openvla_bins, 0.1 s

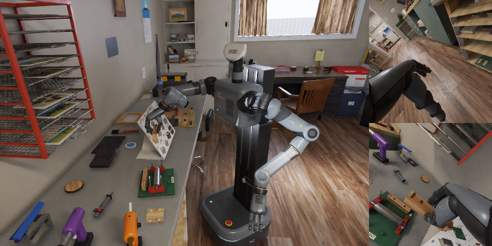R -164 45 1257, 2 92 39, -99 7 -11, 14, tips 17 32 123, 25 62 124, 6 62 125, -14 61 121. L 351 488 1168, 4 91 41, 33 -40 85, 96, tips 17 13 122, 29 -106 123, 6 -107 125, -18 -107 121. Base. Camera 1568, -4 -91 -41

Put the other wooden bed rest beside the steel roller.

138 147 120 129 127 127 0 128 128 128 128 128 128 128 128 128 128 128 128 128 128 128 128 128 128 255 128 128 128 128 128 128 128 128 128 128 128 128 128 128 128
